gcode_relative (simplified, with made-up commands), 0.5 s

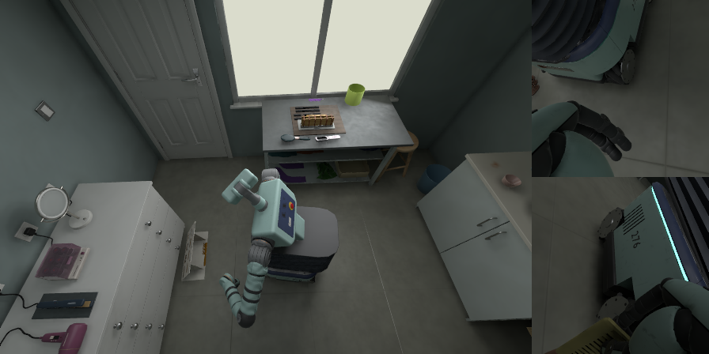R 227 -307 179, 6 9 -99, -82 58 1, 0, tips 13 33 104, 18 44 105, 4 46 105. L 362 343 350, 25 43 -87, 47 73 50, 30, tips 13 -18 104, 18 -60 105, 3 -61 105. Base. Camera 58 531 1996, 10 -56 -82, -99 -12 -4

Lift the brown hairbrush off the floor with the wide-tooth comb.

T1 G91 G1 X0.3 Y-0.5 Z-2.2
T2 G91 G1 X0.0 Y0.0 Z0.0 A0.0 B0.0 C0.0 S30.7
